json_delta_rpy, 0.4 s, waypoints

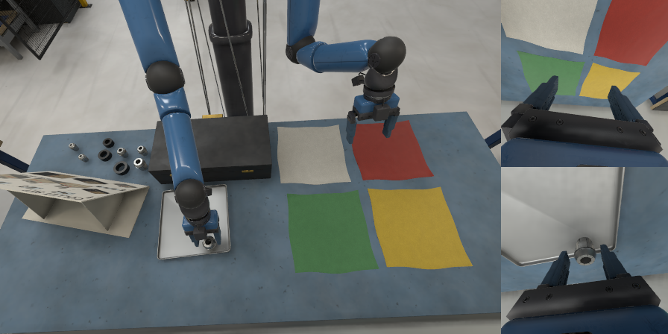R 669 -124 49, 35 0 -94, 0 100 0, 59. L 445 382 228, 32 11 -94, -2 99 11, 94. Base. Camera 806 29 788, -46 0 -89, 8 100 -4

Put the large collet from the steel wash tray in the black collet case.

{"right": {"position": {"x": 0.0, "y": 0.6, "z": -0.3}, "rotation": {"roll": 0.0, "pitch": 0.0, "yaw": -0.1}, "grip": 0.00}}
